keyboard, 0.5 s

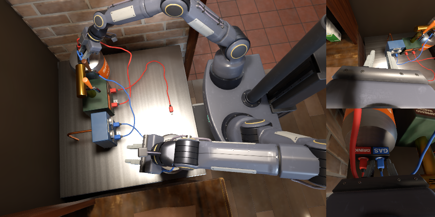R -374 897 546, -62 74 -26, 38 -1 -92, 34. L -111 734 77, -77 64 6, 8 0 100, 34. Base. Camera 1142, -1 95 30, 100 1 0

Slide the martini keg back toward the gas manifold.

R> d64 r67 w8 k6 e3 l4
